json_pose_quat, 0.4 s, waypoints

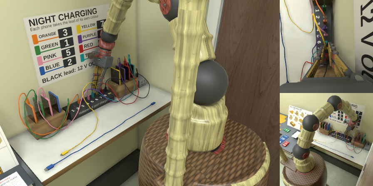R 669 -89 92, 5 33 -94, 100 0 5, 14. Base. Camera -239 533 695, 60 -62 -51, -72 -70 0
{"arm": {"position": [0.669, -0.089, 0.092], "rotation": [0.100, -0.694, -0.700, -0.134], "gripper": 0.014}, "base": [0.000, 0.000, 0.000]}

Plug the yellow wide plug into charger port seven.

{"arm": {"position": [0.669, -0.089, 0.087], "rotation": [0.101, -0.695, -0.700, -0.134], "gripper": 0.008}}
